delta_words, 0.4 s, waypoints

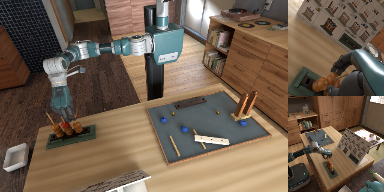R -351 505 496, 0 100 -2, 22 -1 -97, 27, tips 15 25 124, 24 67 125, 6 68 126, -10 42 60, -22 40 54. Base. Camera 1444, -4 64 77, 100 6 0

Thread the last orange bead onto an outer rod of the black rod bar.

R right 0 open 2t500499500i500502500m500502500r500500500l500500499 B500500500
